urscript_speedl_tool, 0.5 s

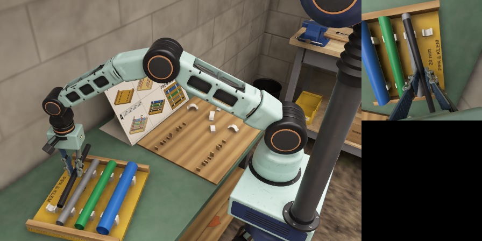R -339 844 809, 1 100 0, -100 1 10, 18. Base. Camera 943, 1 61 79, 100 -2 0

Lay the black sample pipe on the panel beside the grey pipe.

speedl(in_tool([0.049, 0.066, 0.053, 0.01, 0.00, 0.20]), a=5)
rq_move(237)
set_base([0.000, 0.000, 0.000])
